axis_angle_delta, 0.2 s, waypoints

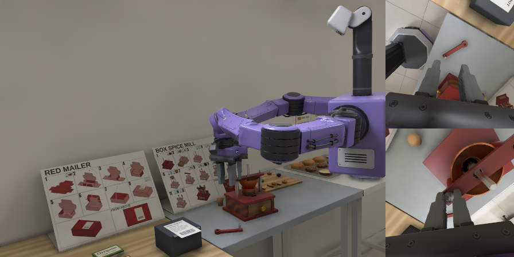R 491 123 162, 0 -1 -100, -87 -50 0, 16. L 430 316 204, 0 -2 -100, 99 -11 0, 34. Base. Camera -137 1360 568, 55 -82 -15, -84 -54 -7

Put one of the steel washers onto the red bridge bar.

right position: 0.0 0.0 0.0; rotation: 0.56 0.51 0.65 0.8; gripper: 2.8
left position: 0.0 0.0 0.0; rotation: -0.35 0.89 -0.30 0.1
